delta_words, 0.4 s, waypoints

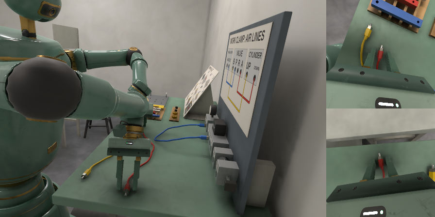R -69 352 436, 2 87 -49, -100 1 -3, 30. L -81 352 867, -1 87 50, 100 0 3, 30. Base. Camera 368, 2 30 95, 100 -7 0

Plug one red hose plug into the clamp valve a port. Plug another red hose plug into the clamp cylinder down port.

R right 0 close 30 L left 1 tipaway 0 close 30 B500500500
